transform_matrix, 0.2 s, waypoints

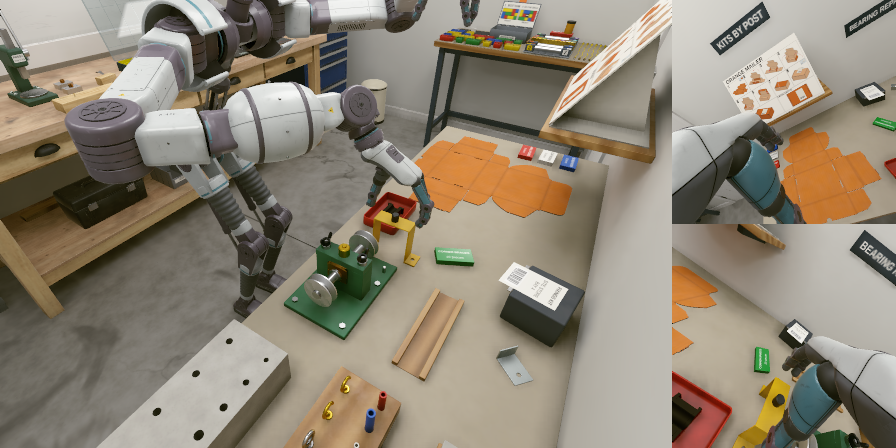R 711 -308 138, 0 0 -100, 99 -13 0, 110, tips 21 -7 154, 33 123 155, 9 123 155. L 659 164 462, 0 0 -100, -100 0 0, 119, tips 22 14 152, 30 -130 154, 6 -130 154. Base. Camera 875 -1007 656, -32 71 -63, 91 42 0
right matrix: 0.132 0.991 -0.002 0.711 0.991 -0.132 -0.001 -0.308 -0.001 -0.002 -1.000 0.138; gripper: 0.110; thumb: 0.021 -0.007 0.154; index: 0.033 0.123 0.155; middle: 0.009 0.123 0.155
left matrix: 0.000 -1.000 0.001 0.659 -1.000 0.000 -0.005 0.164 0.005 -0.001 -1.000 0.462; gripper: 0.119; thumb: 0.022 0.014 0.152; index: 0.030 -0.130 0.154; middle: 0.006 -0.130 0.154
base: 0.000 0.000 0.000

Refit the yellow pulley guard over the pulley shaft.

right matrix: 0.133 0.991 -0.001 0.712 0.991 -0.133 0.000 -0.308 0.000 -0.001 -1.000 0.122; gripper: 0.109; index: 0.033 0.122 0.155
left matrix: 0.000 -1.000 0.000 0.659 -1.000 0.000 -0.005 0.164 0.005 0.000 -1.000 0.462
